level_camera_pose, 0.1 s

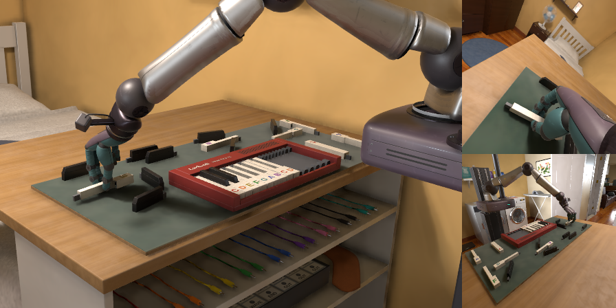R -266 460 1130, 0 100 0, -70 0 72, 8, tips 15 33 125, 24 55 126, 6 57 125, -10 40 60, -21 40 54. Base. Camera 496, 1 32 95, 100 -3 0
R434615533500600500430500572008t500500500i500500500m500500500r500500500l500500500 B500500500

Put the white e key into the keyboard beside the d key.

R435604533500600500432499573000t502514496i499492497m500494497r500501497l500501498
